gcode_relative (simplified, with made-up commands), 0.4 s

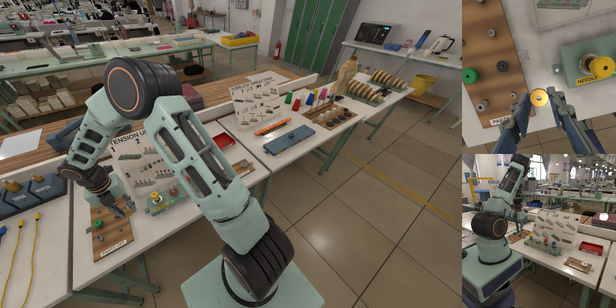R 465 268 103, 0 -1 -100, -1 -100 1, 31. Base. Camera -13 90 725, 58 -39 -71, -56 -83 0

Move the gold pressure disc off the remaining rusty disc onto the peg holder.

G91 G1 X-5.9 Y54.6 Z-41.4 A0.0 B0.0 C0.0 S28.0
